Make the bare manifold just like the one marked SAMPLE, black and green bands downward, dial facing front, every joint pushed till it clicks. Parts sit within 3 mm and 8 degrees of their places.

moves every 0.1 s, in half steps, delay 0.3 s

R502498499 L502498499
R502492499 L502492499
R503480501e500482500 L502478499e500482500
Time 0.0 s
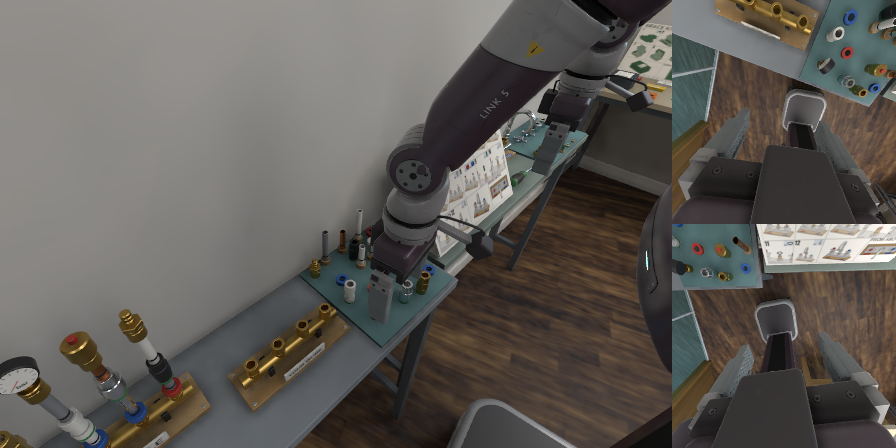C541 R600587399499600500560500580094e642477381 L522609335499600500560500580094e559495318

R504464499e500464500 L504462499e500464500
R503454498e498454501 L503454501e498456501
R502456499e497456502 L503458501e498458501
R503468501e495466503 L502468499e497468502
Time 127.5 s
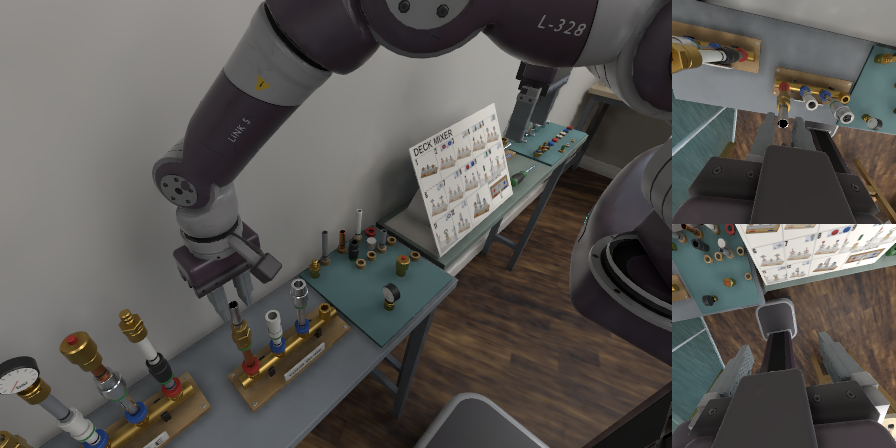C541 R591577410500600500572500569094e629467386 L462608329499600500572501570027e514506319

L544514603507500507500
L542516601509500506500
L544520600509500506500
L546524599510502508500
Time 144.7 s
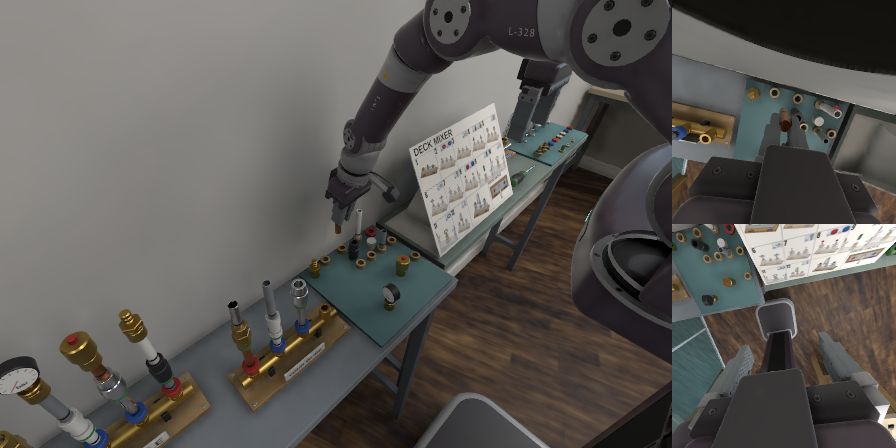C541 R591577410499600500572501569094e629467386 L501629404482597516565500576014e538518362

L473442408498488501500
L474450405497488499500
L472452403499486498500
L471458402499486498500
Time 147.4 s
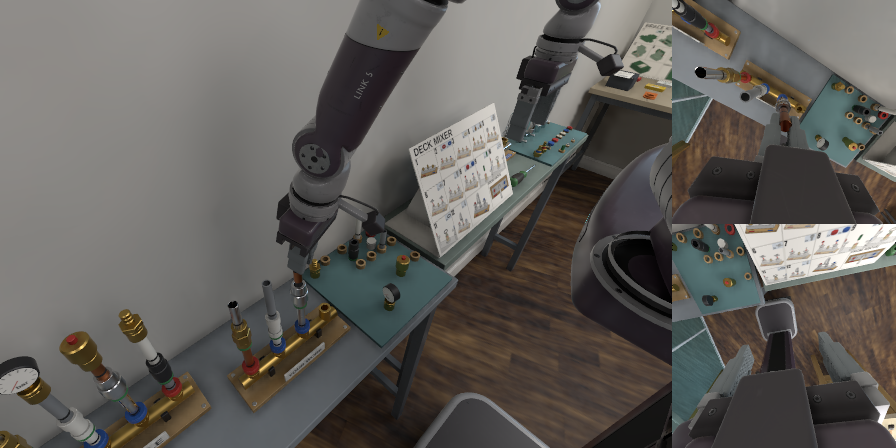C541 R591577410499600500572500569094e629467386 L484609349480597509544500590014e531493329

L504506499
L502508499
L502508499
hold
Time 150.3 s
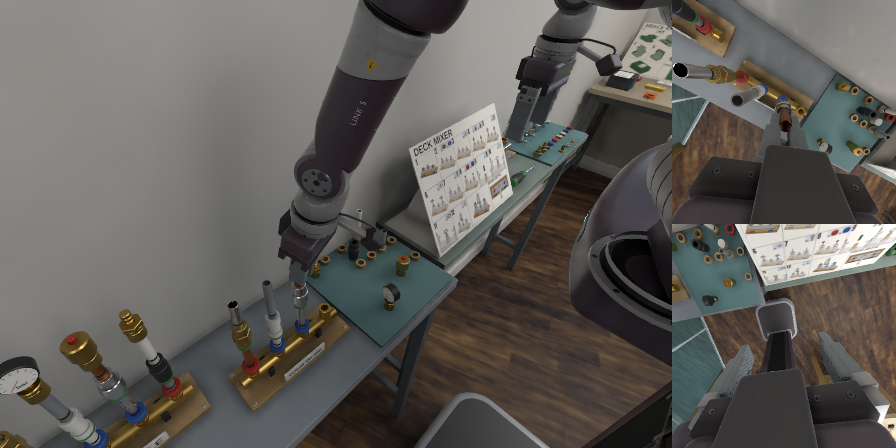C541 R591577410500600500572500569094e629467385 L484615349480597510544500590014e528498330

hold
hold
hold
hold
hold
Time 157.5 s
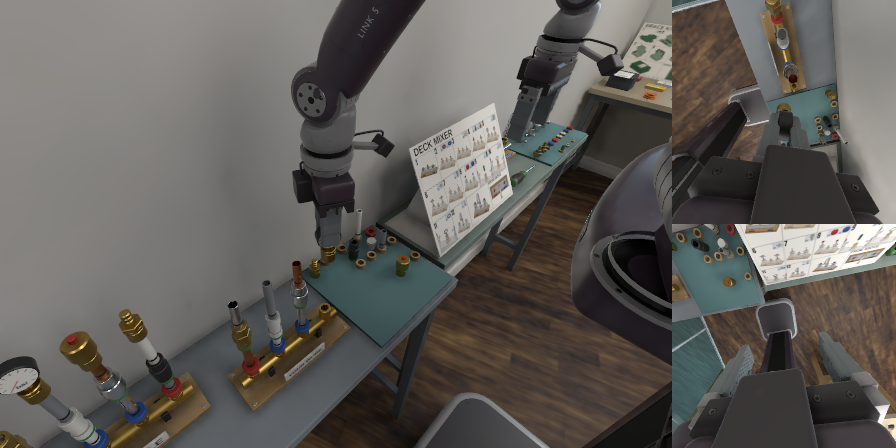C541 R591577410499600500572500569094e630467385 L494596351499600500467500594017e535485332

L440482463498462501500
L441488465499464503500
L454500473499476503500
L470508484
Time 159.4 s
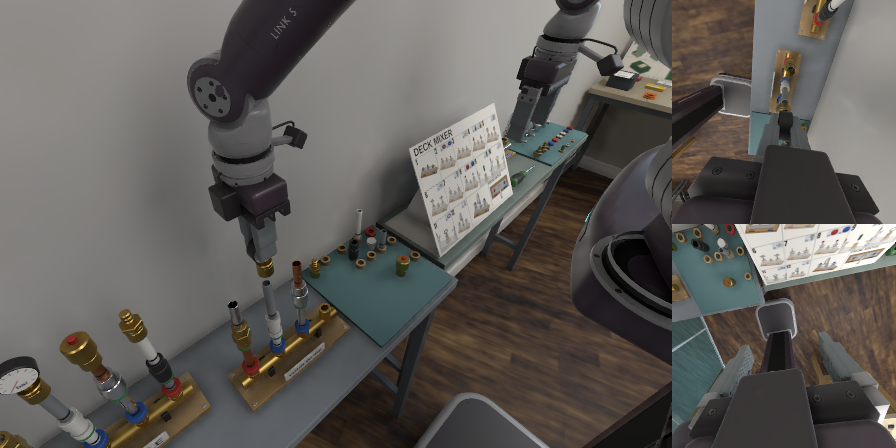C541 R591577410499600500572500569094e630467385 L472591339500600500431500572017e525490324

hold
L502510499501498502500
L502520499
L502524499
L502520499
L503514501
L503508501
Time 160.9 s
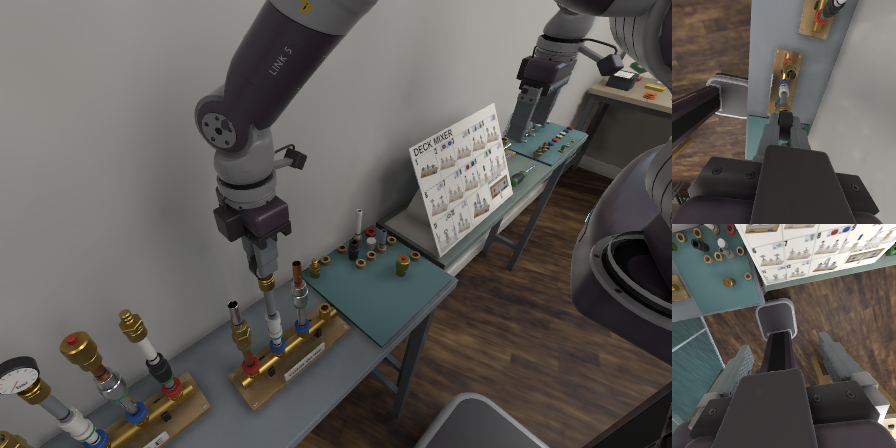C541 R591577410499600500572500569094e630467385 L472599339499600500430499572017e522495325

L503522498
L503528501
L503526501
L506528498
hold
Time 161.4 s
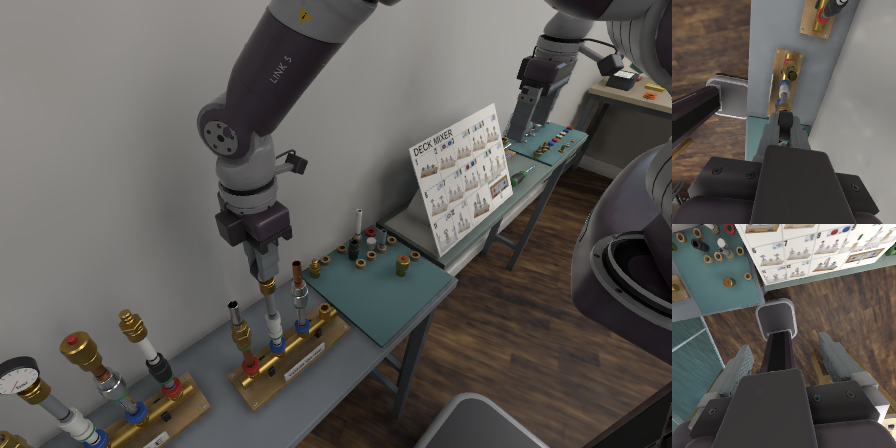C541 R591577410499600500572500569094e630467385 L472602339499600500430499572017e521496325

hold
hold
L502512499
L502500499
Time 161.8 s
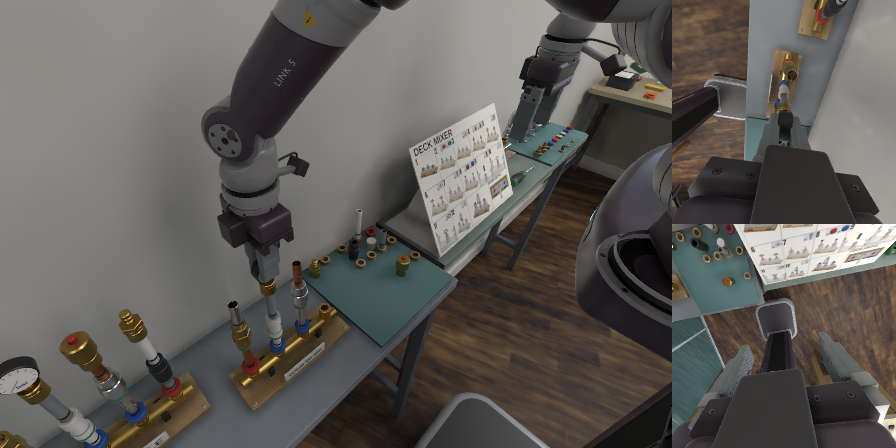C541 R592577410499600500572501569094e629467386 L472602339498600500430498572017e520497325

L502494499
L504490499
L504490499
hold
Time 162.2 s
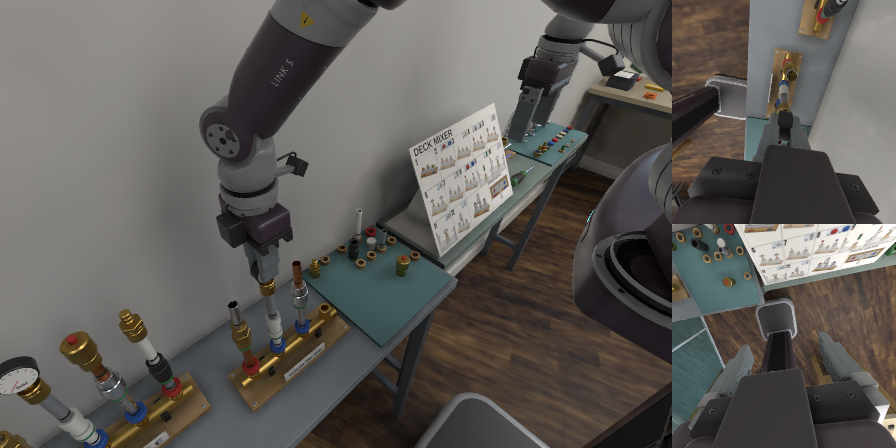C541 R591577410499600500572500569094e630467385 L472602339499600500430499572017e521497325

hold
hold
L504490499500500500513
hold
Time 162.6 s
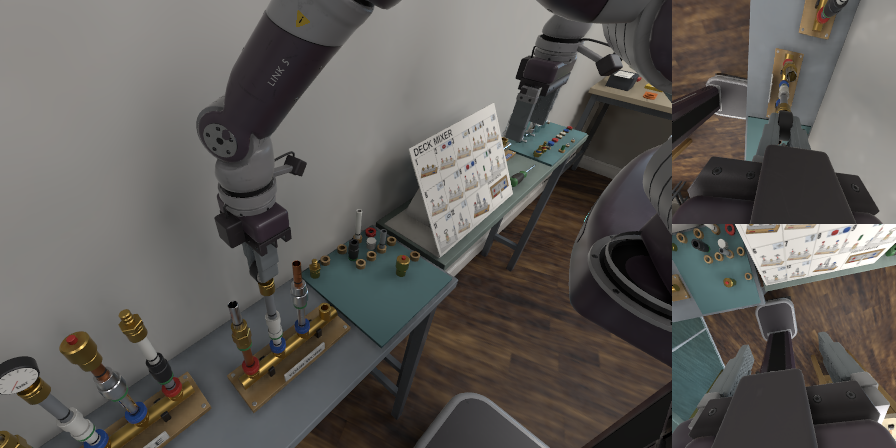C541 R591577410500600500572500569094e630467385 L472602339499600500430499572017e521496325

hold
L504500499
L503496501
L503476501
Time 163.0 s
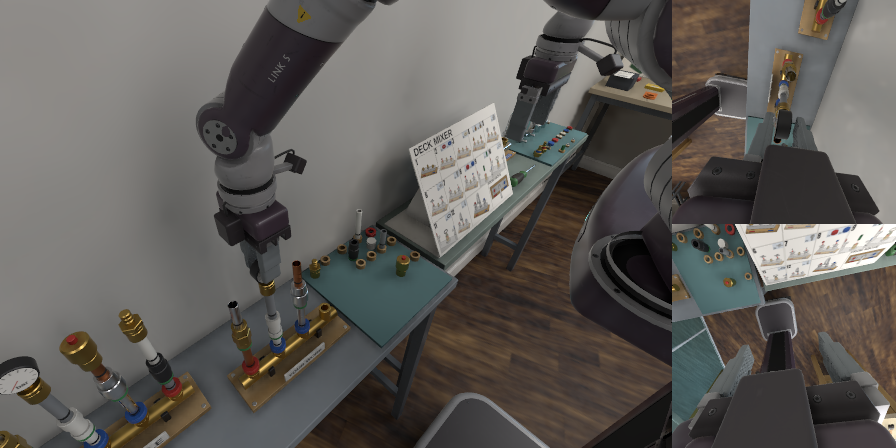C541 R591577410499600500572500569094e630467385 L472601339499600500430499572030e521495325

L507456503500502500500
L528458520501510502500
L552474540500518500500
L566494553500528500500
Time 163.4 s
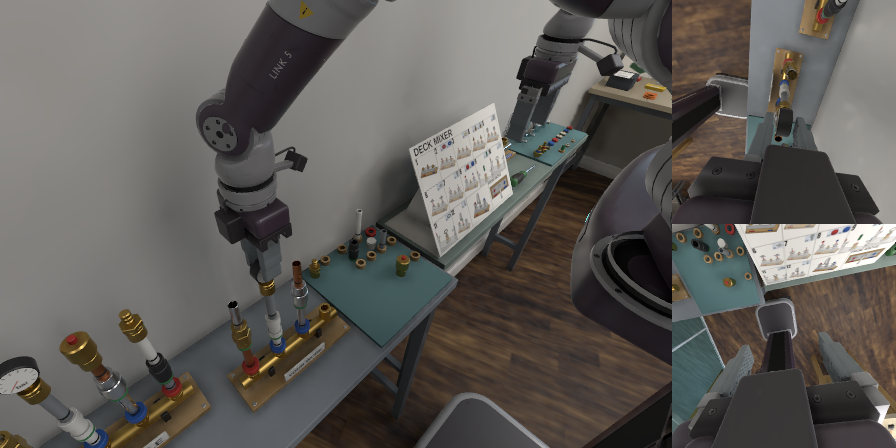C541 R591577410499600500572500569094e630467385 L472600339499600500430499572030e522495325

L568508556500534500517
L567518554500536500500
L566522553499538498500
L566524553501538497500
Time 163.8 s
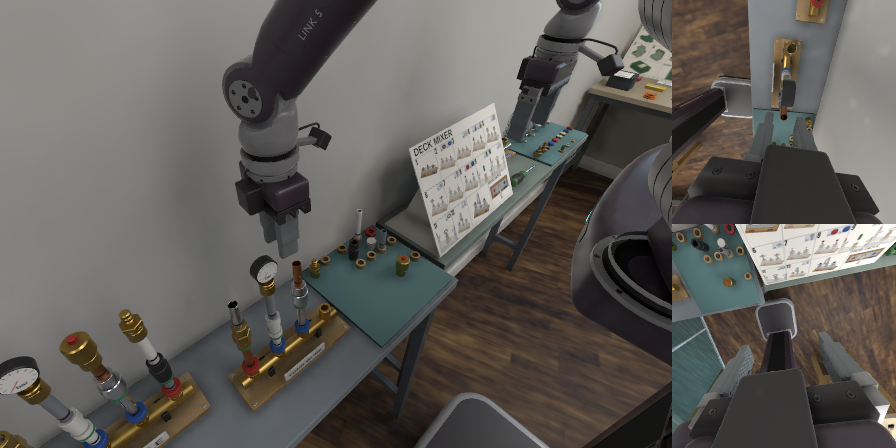C541 R591577410499600500572500569094e630467385 L480594346499600501439499579030e528489328

L567526552502536499500
L564530551502536499500
L563530549500538500500
L564534551500538500500
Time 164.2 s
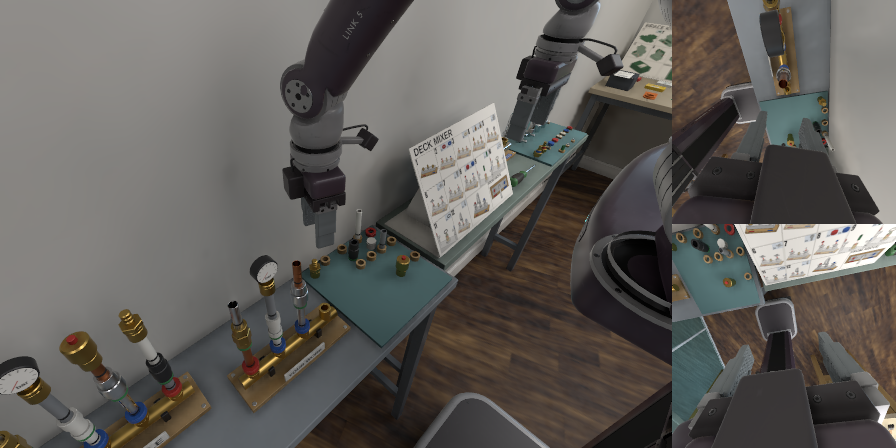C541 R591577410500600500572500569094e630467385 L493598357499600500463500593047e534488335

L563534552502536499500
L561538549502536499500
L560540547502538499500
L560542547502538499500
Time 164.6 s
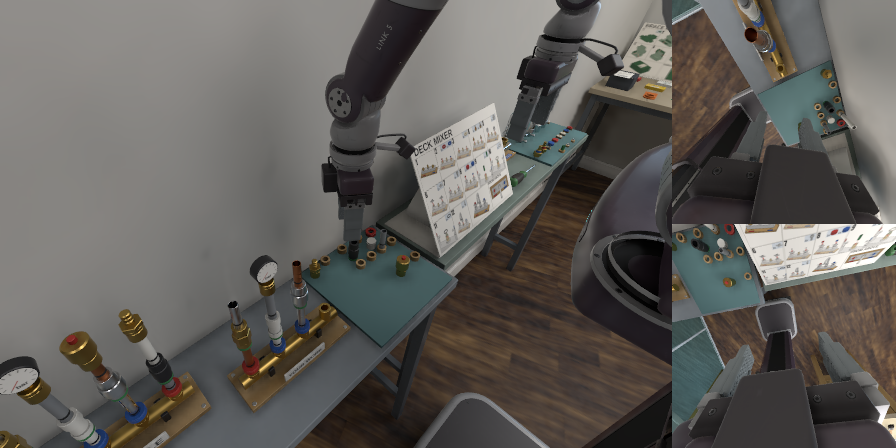C541 R591577410499600500572500569094e630467385 L506605368499600500488500599047e538490343

L560544547500538500500
L557546546500536500500
L556550545502536499500
L553554541502538499500
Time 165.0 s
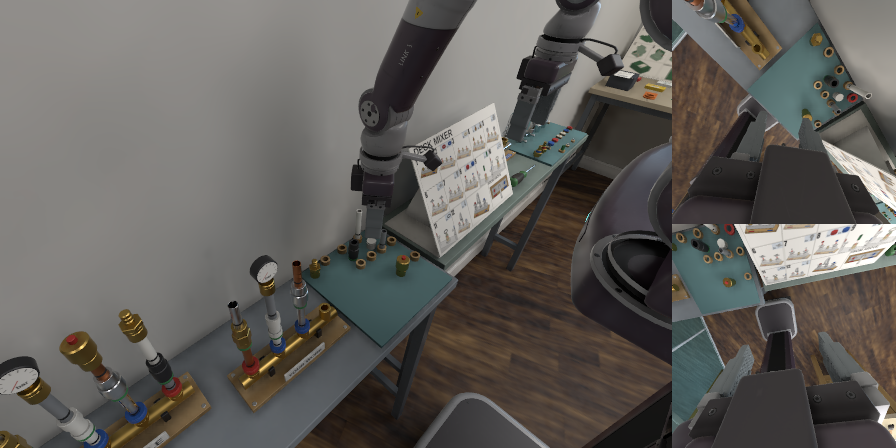C541 R591577410499600500572500569094e630467385 L517612377499600500512500599047e542496352

L550558539503538501500
L546562537503536501500
L541566533502536499500
L535572527502536499500
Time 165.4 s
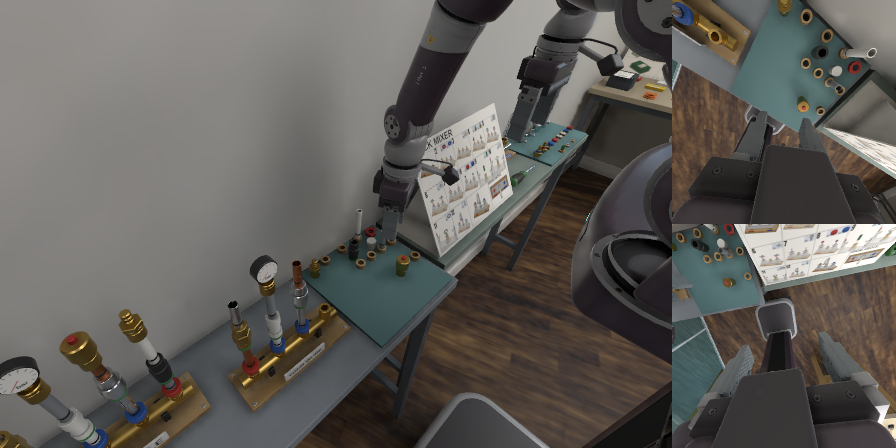C541 R591577410499600500572500569094e630467385 L529624388500600500541500591047e547504362

L529574522502536499500
L518564512503524501500
L508550504501512502500
L503528501
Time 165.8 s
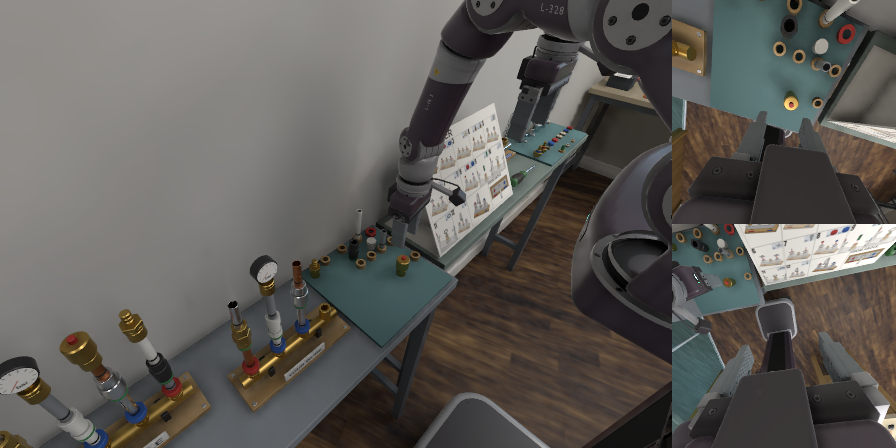C541 R591577410499600500572500569094e630467385 L538638396500600500563500578047e551516370

L502508499502502499500
hold
hold
hold
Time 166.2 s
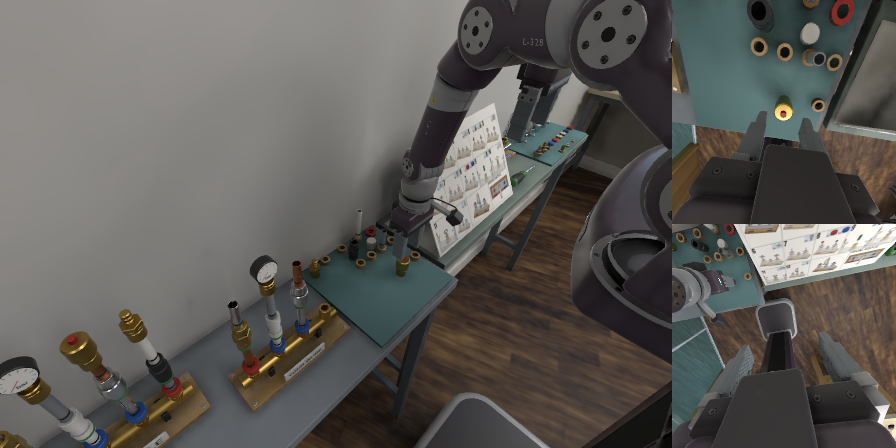C541 R591577410499600500572500569094e630467385 L540648398499600500572501570047e552526374

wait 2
L499498498
L496500498
hold
L501498497
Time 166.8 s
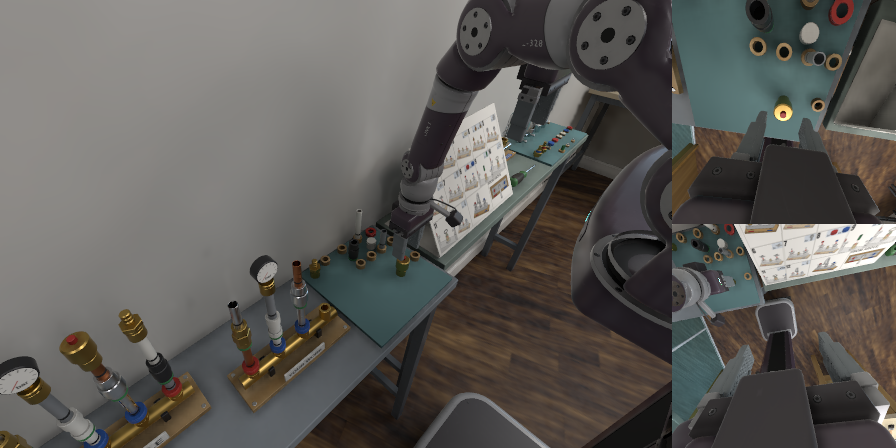C541 R591577410499600500572500569094e630467385 L540648398500600501572500569047e551526374

hold
L502502499
L500518500
L499534498
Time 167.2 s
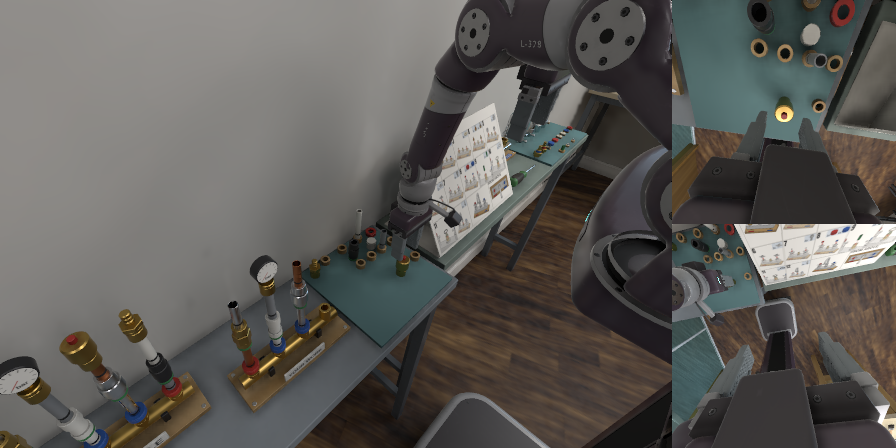C541 R591577410499600500572500569094e630467385 L540649398500600501572499570047e551526374

L499546496
L501546497
L501538497501500502500
L501524497
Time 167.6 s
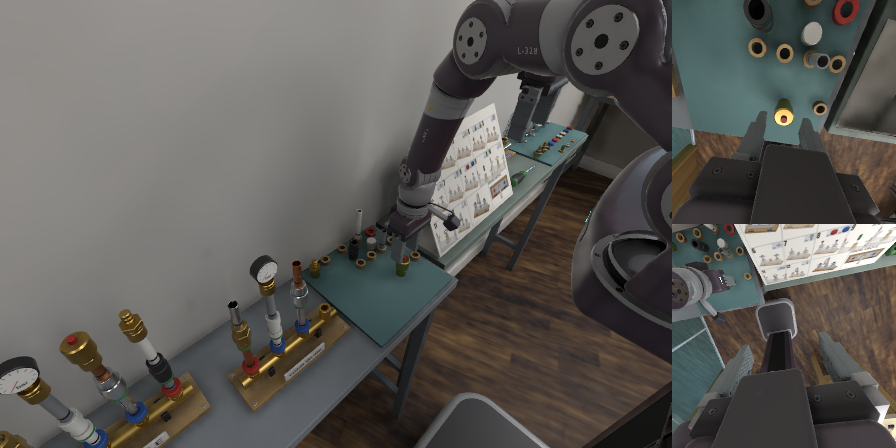C541 R591577410499600500572500569094e630467385 L539652398500600501572500569047e551530374

L501512497
L502502499
hold
L502498499500500500460
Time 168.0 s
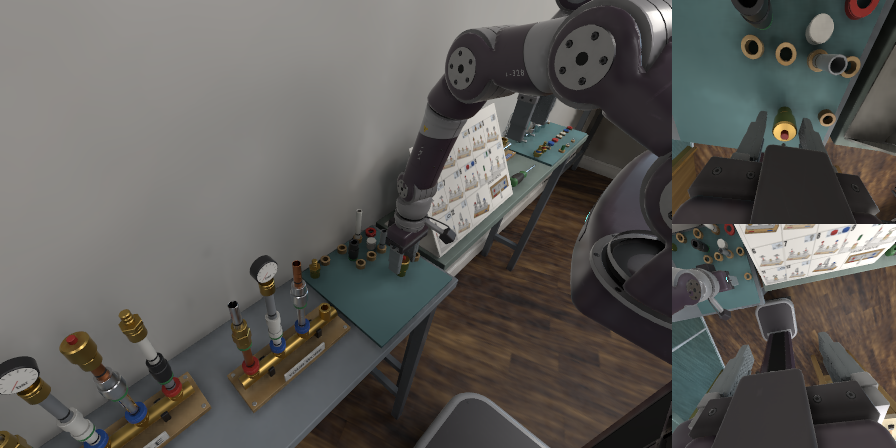C541 R591577410499600500572500569094e630467385 L539660397500600501572500569047e550538375

L501498497500500500460
L501498497500500500469
hold
hold
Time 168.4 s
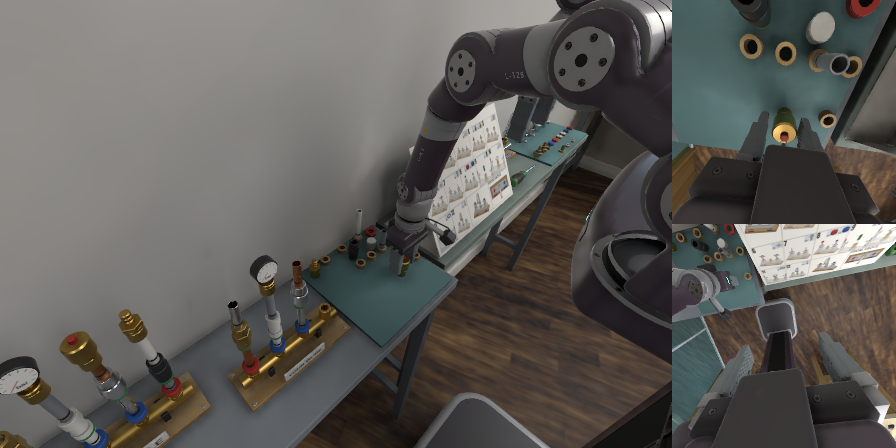C541 R591577410499600500572500569094e630467385 L539661398500600501572500569031e550538375

hold
L499474498
L498448497500504500500
L491420489500512500500
L484404482500522500500
L471398474500526500500
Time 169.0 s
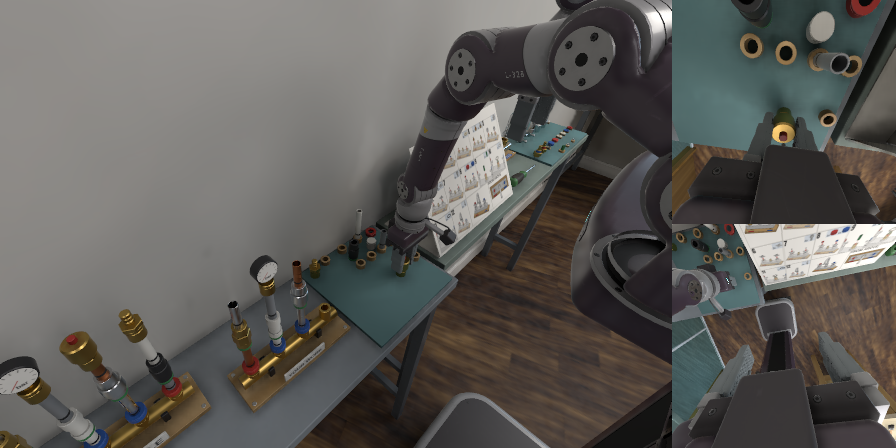C541 R591577410499600500572500569094e630467385 L539659397500600501572500569031e550536375

L464402466497526499500
L455410460497526499500
L448414457498528501500
L445420452498528501500
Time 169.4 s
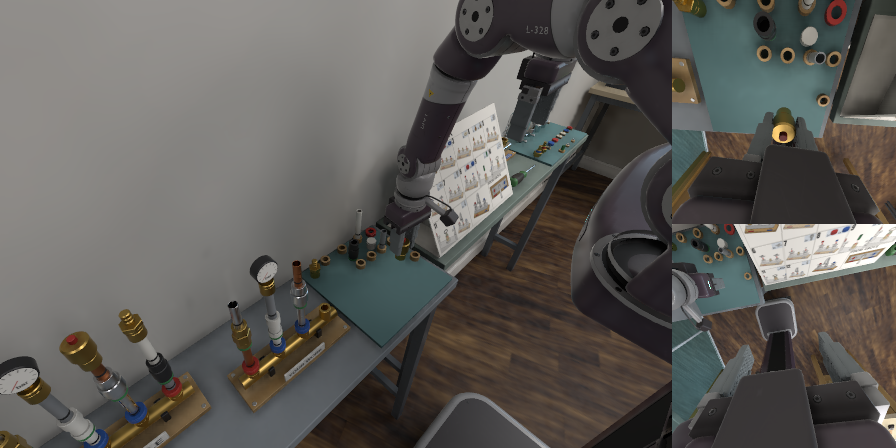C541 R591577410499600500572501569094e630467385 L536641394499600502581499559031e549519370

L442422447498528501500
L438426445498528501500
L435430445498526501500
L433434441498526501500
